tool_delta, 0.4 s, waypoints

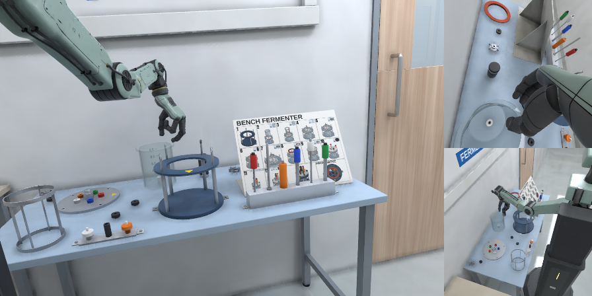R -239 220 1163, -37 92 12, 87 39 -29, 42, tips 20 25 149, 31 86 150, 8 86 150, -13 48 80. Base. Camera 439, -2 24 97, 100 8 0

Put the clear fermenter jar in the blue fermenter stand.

R499520552500500500499t500500500i500500500m500500500r500500499 B500500500
